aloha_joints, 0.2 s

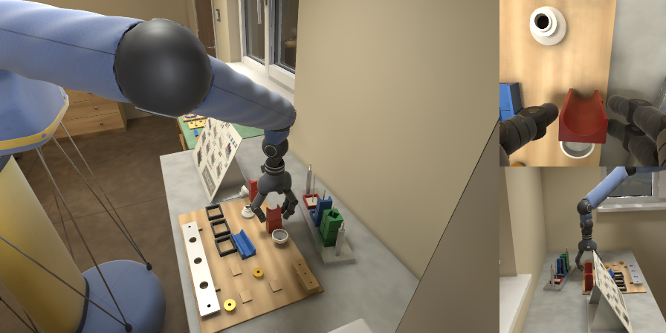R joints 83 47 -113 91 -62 -5 134, 756 -374 822, -1 -1 -100, 100 -1 -1, 56, tips 0 -40 176, 15 39 178, -15 39 178. Torso joints 846. Base. Camera 462 -1011 1471, 27 79 -54, 94 -34 -4
[1.453, 0.813, -1.979, 1.584, -1.089, -0.092, 2.345, 0.37, 0.000, -0.040, 0.176, 0.015, 0.039, 0.178, -0.015, 0.039, 0.178, 0.846, 0.000, 0.000, 0.000]

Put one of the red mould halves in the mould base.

[1.432, 0.809, -1.977, 1.571, -1.071, -0.102, 2.337, 0.38, 0.000, -0.041, 0.176, 0.015, 0.038, 0.178, -0.015, 0.038, 0.178, 0.846, 0.000, 0.000, 0.000]
